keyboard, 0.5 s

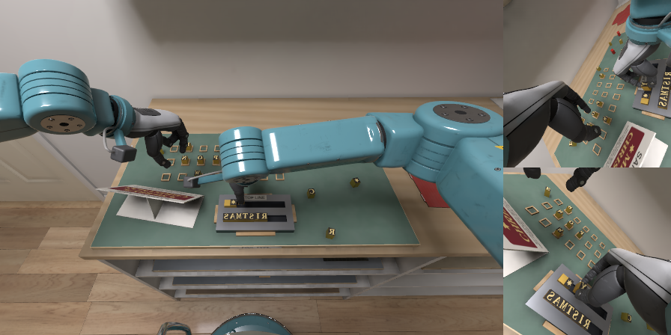R -25 445 271, 1 98 -19, 0 19 98, 6, tips 15 31 125, 16 58 126, 7 44 64. L -166 351 312, 0 100 0, -52 0 -85, 19, tips 15 -23 125, 15 -70 126, 6 -44 74. Base. Head 0 52. Camera 519, 0 78 62, 100 0 0

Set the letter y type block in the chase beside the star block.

R> a3 f20 w3 i1 e1 x6
